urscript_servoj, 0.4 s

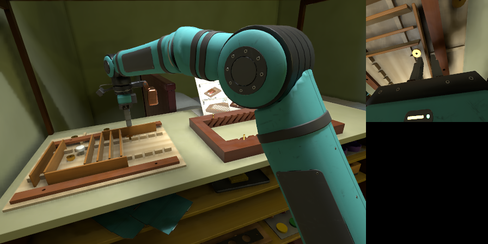R joints -40 23 73 0 84 114, 699 529 70, 0 0 -100, 96 26 0, 20. Base. Camera -43 322 346, 93 -2 -37, -4 -100 -7
servoj([-0.6927, 0.4041, 1.2688, 0.0001, 1.4666, 1.9956])
rq_move(209)
set_base([0.000, 0.000, 0.0000])

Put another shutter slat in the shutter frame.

servoj([-0.6923, 0.4051, 1.2974, 0.0000, 1.4374, 1.9953])
set_base([0.000, 0.000, 0.0003])
